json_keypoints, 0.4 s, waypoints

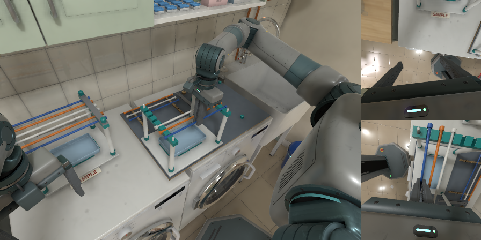R 454 -75 215, 0 0 -100, 95 -30 0, 7. L 532 435 265, 0 0 -100, 0 -100 0, 128. Base. Camera 232 421 736, 37 -61 -70, -81 -58 7
{"right": {"points": [453.9, -74.8, 334.7, 441.3, -71.1, 214.7, 466.7, -79.1, 214.8]}, "left": {"points": [532.5, 435.3, 384.5, 532.3, 361.1, 264.7, 532.2, 509.1, 264.4]}, "base": [0.0, 0.0, 0.000]}

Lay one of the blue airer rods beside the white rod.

{"right": {"points": [453.9, -74.8, 334.7, 434.2, -68.8, 214.7, 473.8, -81.3, 214.8]}, "left": {"points": [532.6, 434.5, 384.7, 532.6, 360.4, 264.8, 532.4, 508.4, 264.6]}, "base": [-0.1, -0.1, 0.000]}
